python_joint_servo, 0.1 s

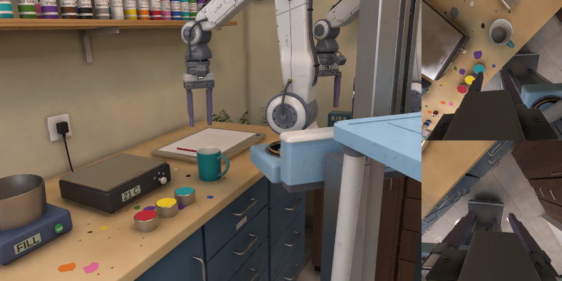R joints -24 3 122 0 55 24, 565 -59 208, 0 0 -100, 0 -100 0, 80. L joints 48 -6 130 0 55 -47, 461 383 217, 1 1 -100, 2 -100 -1, 40. Torso joints 703. Camera -524 551 450, 94 -19 -28, -21 -98 -5
right.servo_j([-0.416, 0.050, 2.130, 0.000, 0.962, 0.416])
right.gripper.move(0.080)
left.servo_j([0.834, -0.100, 2.261, 0.006, 0.965, -0.815])
left.gripper.move(0.040)
torso.move(0.703)

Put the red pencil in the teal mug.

left.servo_j([0.715, -0.067, 2.283, 0.041, 0.808, -0.598])
left.gripper.move(0.032)
